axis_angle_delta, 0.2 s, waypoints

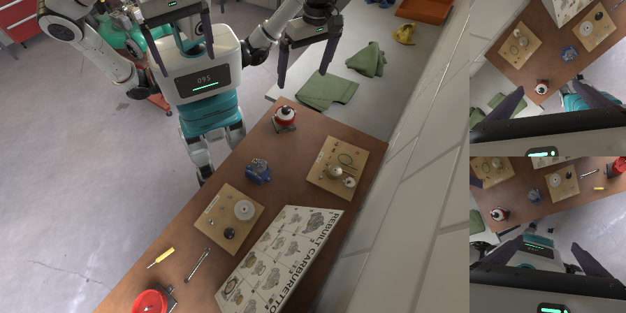R 250 -43 505, 0 0 -100, 13 -99 0, 128. L 348 271 422, 0 0 -100, 0 -100 0, 128. Base. Camera 792 -69 864, -50 11 -86, 33 94 -7

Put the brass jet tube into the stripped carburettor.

right position: 0.0 0.0 0.0
left position: 0.0 0.9 0.2; rotation: -0.03 -0.33 0.94 2.1
base: 0.0 0.0 0.0
